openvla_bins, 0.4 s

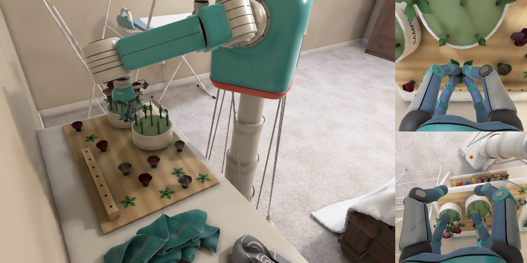R 9 -373 1132, -4 81 58, -37 53 -76, 60, tips 0 -37 123, 36 0 123, 0 36 123, -36 0 123. L -273 -63 1040, -4 82 58, 97 17 -17, 10, tips 0 10 122, 11 0 122, 0 -13 122, -12 0 123. Base. Camera 723, 4 -81 -58

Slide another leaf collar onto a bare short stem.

128 128 128 128 128 128 121 128 128 128 128 128 128 128 128 128 128 128 128 145 98 151 128 128 128 0 128 128 128 128 129 129 126 129 128 128 129 128 128 128 128
